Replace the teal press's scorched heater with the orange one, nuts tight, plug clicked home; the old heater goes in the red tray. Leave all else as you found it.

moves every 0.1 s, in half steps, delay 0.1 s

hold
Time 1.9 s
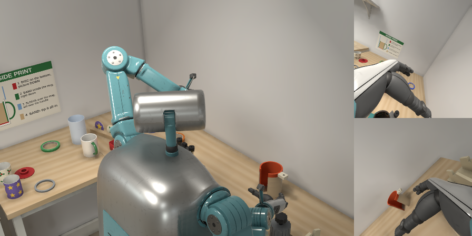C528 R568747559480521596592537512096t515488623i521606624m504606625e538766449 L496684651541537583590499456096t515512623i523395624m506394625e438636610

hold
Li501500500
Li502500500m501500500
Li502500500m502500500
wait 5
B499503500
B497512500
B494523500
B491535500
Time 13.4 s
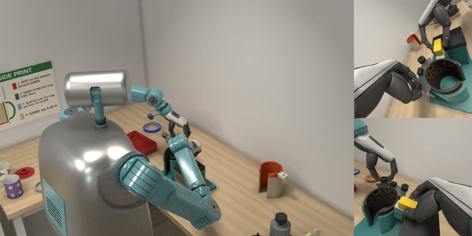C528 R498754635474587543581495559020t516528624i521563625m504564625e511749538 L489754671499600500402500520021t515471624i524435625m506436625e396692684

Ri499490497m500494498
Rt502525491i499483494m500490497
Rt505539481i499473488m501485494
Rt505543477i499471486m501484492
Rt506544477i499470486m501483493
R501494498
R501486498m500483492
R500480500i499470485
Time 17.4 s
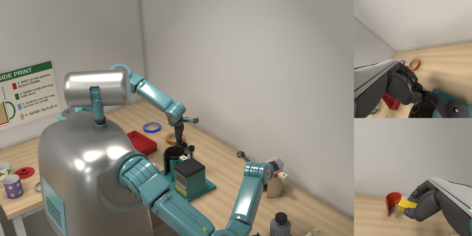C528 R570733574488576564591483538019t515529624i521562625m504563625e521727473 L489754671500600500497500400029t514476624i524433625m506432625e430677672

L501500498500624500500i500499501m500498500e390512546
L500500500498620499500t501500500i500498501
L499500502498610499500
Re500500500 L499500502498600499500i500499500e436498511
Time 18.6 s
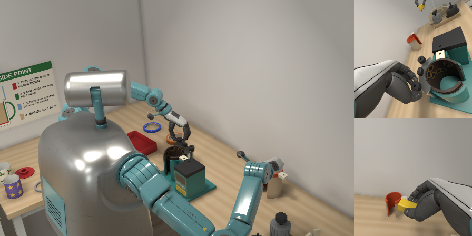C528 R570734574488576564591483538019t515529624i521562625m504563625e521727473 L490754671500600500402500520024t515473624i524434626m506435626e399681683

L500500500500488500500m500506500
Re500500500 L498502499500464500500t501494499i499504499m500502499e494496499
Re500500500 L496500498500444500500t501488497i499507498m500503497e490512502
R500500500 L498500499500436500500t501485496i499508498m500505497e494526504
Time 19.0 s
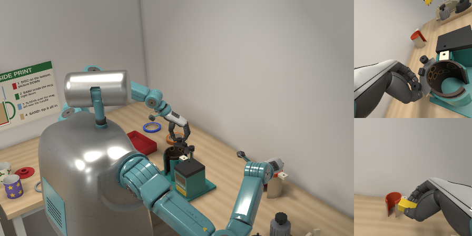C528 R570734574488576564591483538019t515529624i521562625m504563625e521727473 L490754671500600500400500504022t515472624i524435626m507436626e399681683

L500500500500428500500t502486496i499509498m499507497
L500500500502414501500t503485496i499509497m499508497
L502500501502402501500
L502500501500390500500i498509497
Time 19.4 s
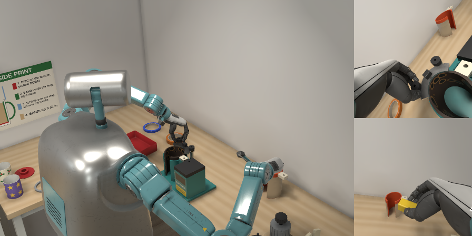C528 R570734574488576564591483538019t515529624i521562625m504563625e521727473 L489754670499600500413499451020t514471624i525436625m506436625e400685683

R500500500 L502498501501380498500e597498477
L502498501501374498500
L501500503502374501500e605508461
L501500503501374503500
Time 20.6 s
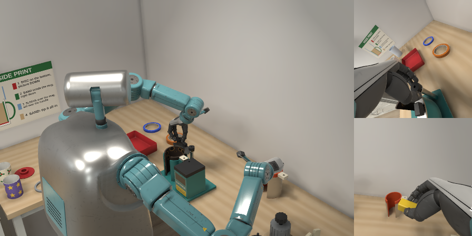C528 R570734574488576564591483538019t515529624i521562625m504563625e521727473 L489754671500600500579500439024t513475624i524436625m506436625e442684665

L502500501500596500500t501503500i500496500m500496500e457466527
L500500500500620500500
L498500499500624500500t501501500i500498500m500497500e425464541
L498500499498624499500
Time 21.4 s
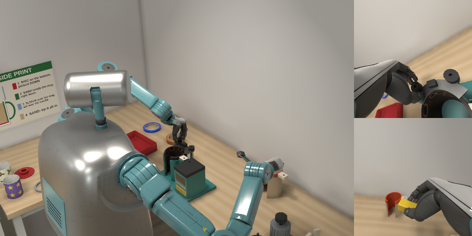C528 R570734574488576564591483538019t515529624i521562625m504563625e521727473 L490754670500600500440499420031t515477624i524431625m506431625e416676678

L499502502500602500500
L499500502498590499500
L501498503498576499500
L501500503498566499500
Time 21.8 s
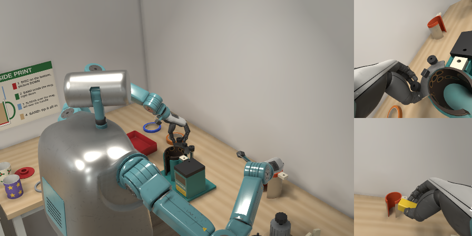C528 R570734574488576564591483538019t515529624i521562625m504563625e521727473 L489754670499600500402499478031t515476624i524431625m506431625e401678682

Rt502516496i499491497m500493497 L501500503500560500500e494516504
L501500503501554498500t500496500i500503500m500504500
L500500500500534500500t500495500i500505500m500505500
L500500500500514500500t500495500m501505500
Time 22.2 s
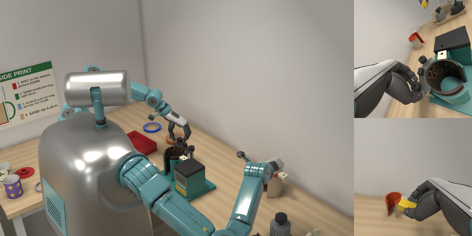C528 R570734574487576564591483538019t516529624i521562625m504562625e521727473 L489754671500600500402500518027t515474624i524432625m506433625e399681683

L500500500500502500500t500495500i500505500m501505500
L500500500500490500500t501500500i500499500m500502500e500502500
L498502499500468500500t501495499i499502500m500502499e496502500
Re501502503 L498502499499446502500t501488497i499505499m499504498e492510503
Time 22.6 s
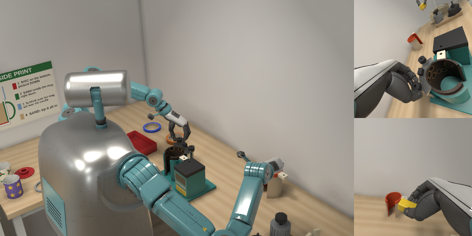C528 R570734574488576564591483538019t516529624i520562625m504562625e521727473 L490754671500600500401500515023t515473625i524434626m507436626e399682683

L498502499500436500500t502485496i499507498m499506497e497524503
L500500500500428500500t502485495i499508497m499508496
L500500500500414500500m500507497
L502500501500402500500t502486496
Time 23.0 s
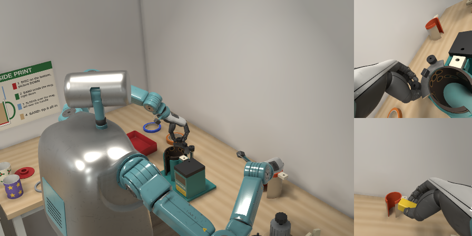C528 R570734574488576564591483538019t516529624i520562625m504562625e521727473 L489754671499600499405499468020t515470624i524435625m506436625e398685683

L502498501501390498500
L502498501503382499500e597502479
L502500501502376501500
L501498503502374501500e606508462
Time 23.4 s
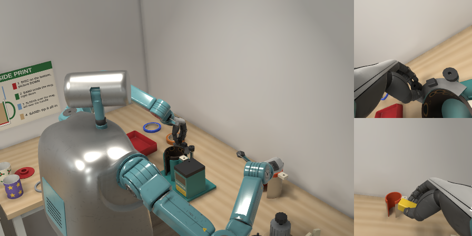C528 R570733574488576564591483538019t516529624i520562625m504562625e521727473 L489754670500600500456500410020t515471624i524436625m506437625e412687681

L501500503500374500500
Rt500516495 L501500503499374502500e595492448
L499500502499374502500e590464439
L501498503502378501500e577464440
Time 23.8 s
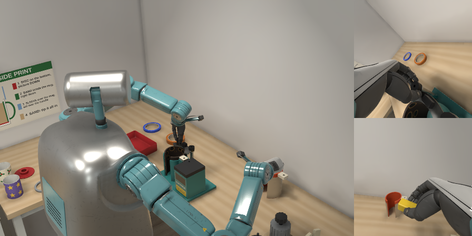C528 R570734574488576564591483538019t516529624i520562625m504562625e521727473 L489754670500600499542499409020t514472624i524436625m506437625e432688673

L501498503502418501500e549480458
L501498503500466500500
L501498503500492500500
hold
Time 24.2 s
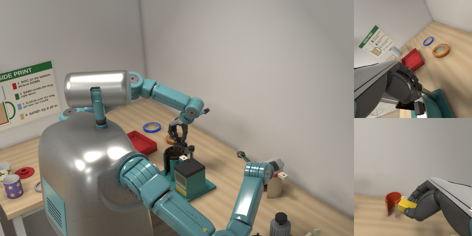C528 R570734574488576564591483538019t516529624i520562625m504562625e521727473 L489754670500600500579500439020t514472624i524436625m506437625e443683664

hold
Lt502491498i499503499m500503499
L501496503498506499500t500499500i500501500m500501500
L500496504498548499500t500501500i500499500m500499500
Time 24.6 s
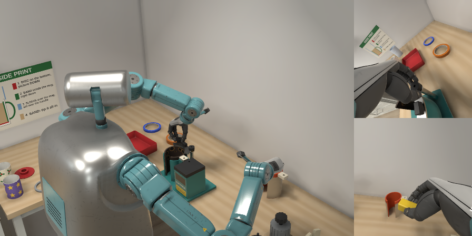C528 R570734574488576564591483538019t516529624i520562625m504562625e521727473 L489754670499600500579501439021t514472624i524436625m506436625e443683664

L500498504498594499500t500501500i500499500m500499500e457464527
L499500502500618500500t500501500i500497500m500498500
L498500499500624500500t499501500i500497500m500497500
L498500499498626499500t499501499e413470543
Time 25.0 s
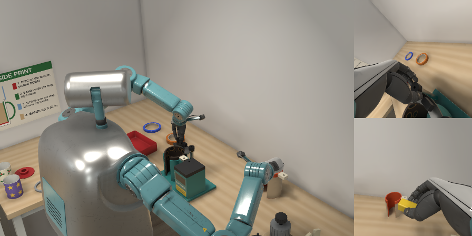C528 R570734574487576564591483538019t516529624i520562625m504562625e521727473 L490754671500600501525501403027t514475625i524434625m506434625e436678668

L498500499497626501500t499502499
L499500497497626501500e393504545
L498502499498622499500t500501500m500499500
L499500502498614499500t501500500i500499500m500498500
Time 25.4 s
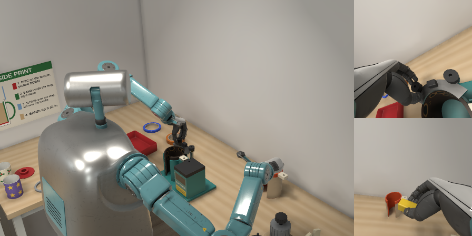C528 R570734574487576564591483538019t516529624i520562625m504562625e521727473 L489754670499600500440499420030t513477624i524432625m506432625e417675677

L499500502498604499500t501499500i500498500
L500500500498590499500t501499500
L501500503499574497500
L501500503499564497500
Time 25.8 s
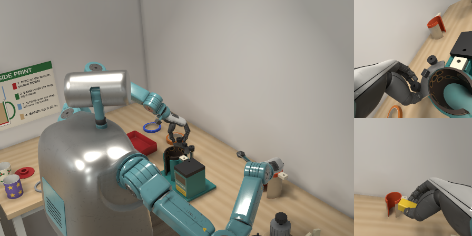C528 R570734574488576564591483538019t516529624i520562625m504562625e521727473 L489754670499600500402499478031t514477624i524431625m506430625e401677681

L503498503498560499500e494516504
L503498503500552500500t501497500i500502500m500504500e492534509
L500500500500532500500t501496500i500503500m500505500
L498500499500514500500t501496500i500503500m500505500
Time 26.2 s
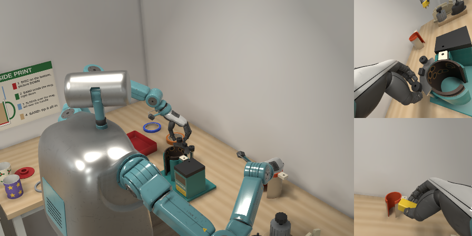C528 R570734574488576564591483538019t516529624i520562625m504562625e521727473 L490754671500600500401500517028t515475624i524431625m506432625e399680682

Lt500497500i500503500m500505500
Rt499516495i500491497 L500502500500492500500t500497500i500503500m500505500
L500502500500468500500t500502500i500501500m500500499e497492501
Re498496499 L498502499500448500500t501496499i499500500m500502499e493504501
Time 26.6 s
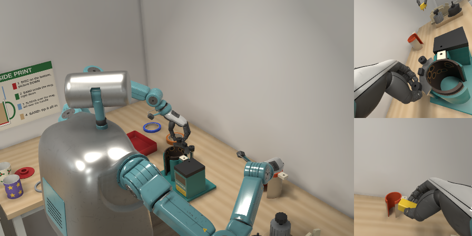C528 R570734574488576564591483538019t515528624i521562625m504562625e521727473 L490754671500600500401500515023t515473624i524434625m506437626e399681683

L498502499500438500500t501489497i499503499m500505497e492522503
L498500499500430500500t502484496i499506499m500508497
L500500500500416500500m500509497
L503498499500404500500i499507498
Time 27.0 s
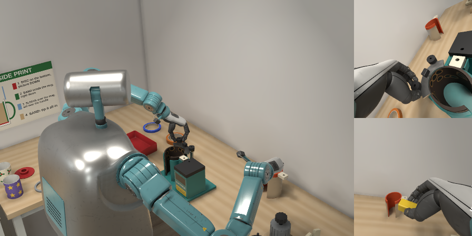C528 R570734574488576564591483538019t515528624i521562625m504562625e521727473 L489754671499600499405499469021t515471624i524434625m507436625e398684683

L503500499500392500500
L502500501502382501500i499506498m499508497e599498478
L502500501502374501500
L504498502502374501500e609506461
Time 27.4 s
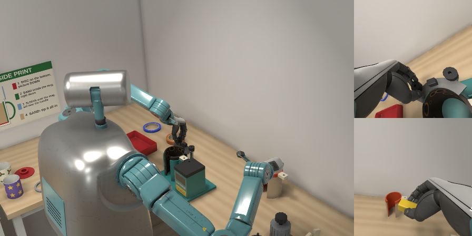C528 R570734574488576564591483538019t515528624i521562625m504562625e521727473 L489754671500600499455499411020t514472624i524436625m506437625e412685681

L502498501502374501500
L502500501502374501500e594506450
L502500501501374503500e587482442
Rt501516496i500492498 L501500503501376503500t503487496i499503499m500505498e577474440
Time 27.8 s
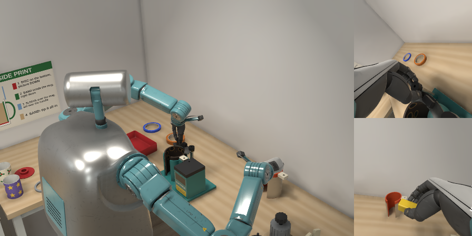C528 R570734574488576564591483538019t515528624i521562625m504562625e521727473 L489754670500600500541500409021t514472624i524436624m506437625e432687672

L501498503500414500500t502494499i500501500m500502499
L501498503500462500500t500501500i500499500m500499500
Li500499500
L500500500500502500500t501502500i500498500m500499500
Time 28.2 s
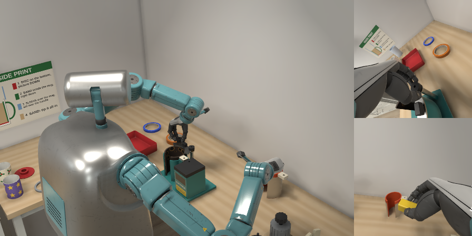C528 R570734574488576564591483538019t515528624i521562625m504562625e521727473 L489754671500600500580500439023t513474624i524436625m506436625e442684665

L500500500500540500500t501502500i500497500m500498500e488480508
Rt502517495 L501500503498586499500t501502500m500497500
L500500500498616499500i500499500
L498500499498624499500e427466542
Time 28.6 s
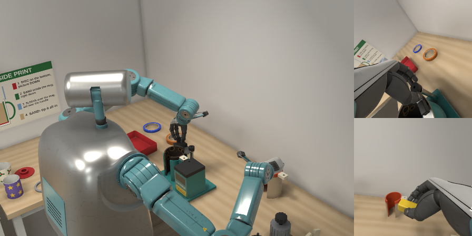C528 R570734574487576564591483538019t515528624i521562625m504562625e521727473 L490754671500600500540500408029t514476624i524433625m506433625e436679669

L499500497500624500500m500498500
L501500498500624500500i500499500m500498500e407480542
L500500500498624499500t501500500m500498500
L498500499498624499500i500498501
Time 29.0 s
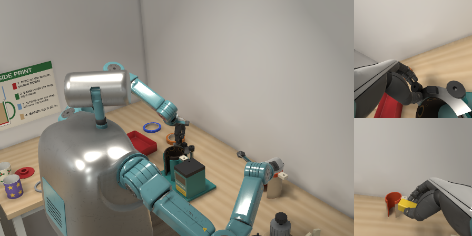C528 R570734574487576564591483538019t516529624i521562625m504562625e521727473 L490754671500600500463500407030t514477624i524432625m506431625e423675675

L498500499500614500500e401522531
L499500502500604500500
L501500503498594499500
L501500503498578499500e476490500
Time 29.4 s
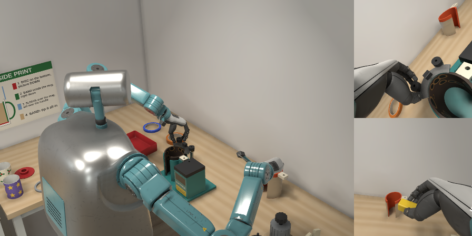C528 R570734574487576564591483538019t516529624i521562625m504562625e521727473 L489754670499600500407499462031t515477624i524430626m506430625e403678681

L501500503498566499500
L501498503500560500500e489514504
L501500503501556498500t500497500i500504500m500504500e490544509
L500500500501536498500t500495500i500506500m500505500
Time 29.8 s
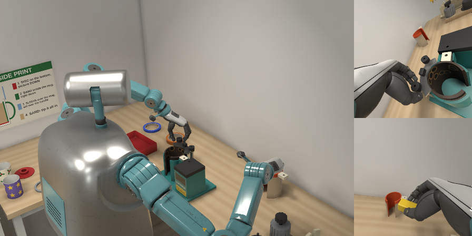C528 R570734574487576564591483538019t516529624i521562625m504562625e521727473 L489754671499600500400499508031t515476624i524431626m506431625e399678682

L500500500500516500500i500506500m500505500
Lt500496500i500501500m500505500
L500500500500492500500t500501500m500505500
L498502499500470500500t501497499i500504499m500501499e496494498
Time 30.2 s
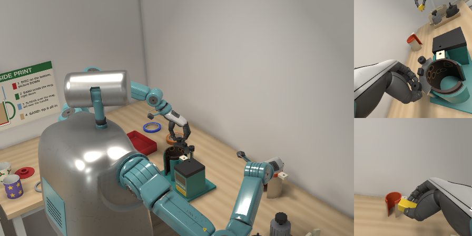C528 R570734574488576564591483538019t516529624i521562625m504562625e521727473 L490754671500600500402500519023t515473624i524434626m506436626e399682683

Re498502499 L498502499499448502500t501491498i499507498m500503498e493504501
L498502499499436502500e497522503
L500500500500428500500t501490498i499507498m500506498
L500500500501416498500t502489497i499507498
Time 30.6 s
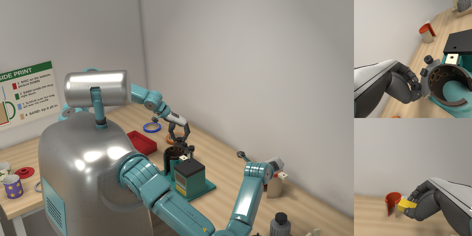C528 R570734574488576564591483538019t516529624i521562625m504562625e521727473 L489754670499600499402499483021t514472624i524436625m506436625e398684683

L500500500503404499500t502487497i499508498m500507497
L500500500500392500500t502486496i498509498m500507497
L502500501500382500500e594502480
L501500503500376500500
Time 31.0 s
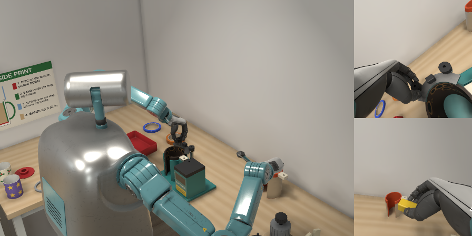C528 R570734574488576564591483538019t516529624i521562625m504562625e521727473 L489754670500600499436499423020t514472624i524437626m507437625e407686682

L501500503502374501500t503485496e609508461
L499500502502374501500
L500500500501374503500e594498450
L500500500499374502500e589472441
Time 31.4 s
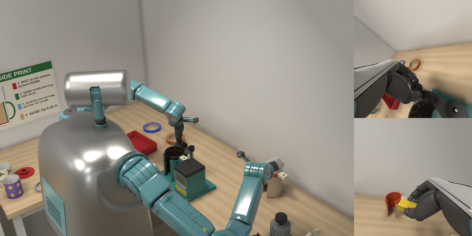C528 R570734574488576564591483538019t516529624i521562625m504562625e521727473 L489754671500600500520500402020t514472624i524437626m507437625e427688675

L500500500502376501500e577468440
L500498500502414501500
L502498501500462500500e519494482
hold
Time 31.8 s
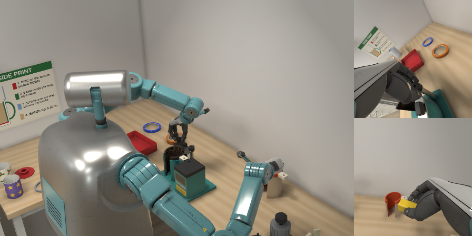C528 R570734574488576564591483538019t516529624i521562625m504562625e521727473 L489754670499600500579501439020t514472624i524437626m507437625e442684665

hold
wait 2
Lt504487497i499506498m499505498
L501498503500506500500t502494499i500503499m500502499
L501498503500548500500t500501500i500499500m501500500
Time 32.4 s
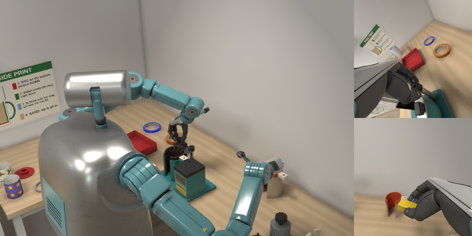C528 R570734574488576564591483538019t516529624i521562625m504562625e521727473 L489754670500600500580500440020t514472624i524437626m506437625e443683664

L501498503500594500500t500501500m501499500
L499500502500620500500t500502500i500498500m500498500e437462538
L500500500498624499500t500501500i500497500m500498500
L498500499498624499500t499503500i500496500m500496500e416474542
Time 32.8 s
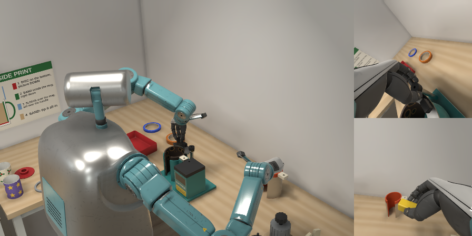C528 R570734574487576564591483538019t516529624i521562625m504562625e521727473 L490753671500600500526500403026t515475625i524435626m507435625e431677671

L498500499500626500500t499503499
L498502499500626500500
L499502497498624499500t500499500i500497500
L498500499498614499500i500498500m500499500
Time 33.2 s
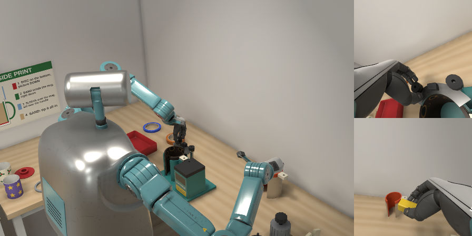C528 R570734574487576564591483538019t516529624i521562625m504562625e521727473 L490753671499600500450500413032t514478624i524432626m507431625e416675678

Ri499491497m500494498 L497500501498602499500t501498501
L499500502498590499500t501499500
L501500503498576499500
L502498501500566500500
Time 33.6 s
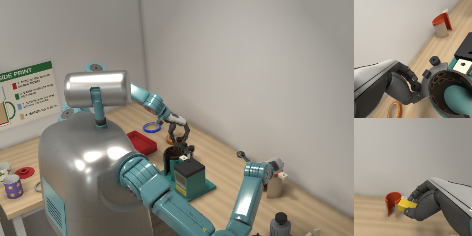C528 R570734574488576564591483538019t515529624i521562625m504563625e521727473 L489754670499600500403499477031t515476624i524430626m507430625e400677682

L502500501501562498500e491518505
L502500501501552498500t500496500i500506500m499504500e488540508
L499502502500530500500m499505500
L497500501500512500500t500496500i500507499m500505500
